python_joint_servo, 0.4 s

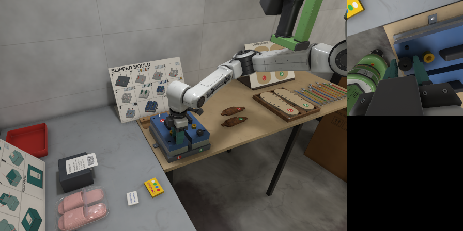R joints -15 70 -99 100 69 -85 30, 596 463 84, 0 0 -100, 100 -4 0, 38. Torso joints 490. Base. Camera -56 762 717, 75 -32 -58, -39 -92 1
arm.servo_j([-0.264, 1.229, -1.727, 1.737, 1.203, -1.479, 0.516])
arm.gripper.move(0.038)
torso.move(0.490)
base.move(0.000, 0.000, 0.000)

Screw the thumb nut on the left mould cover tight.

arm.servo_j([-0.280, 1.328, -1.816, 1.741, 1.283, -1.379, -0.421])
torso.move(0.489)
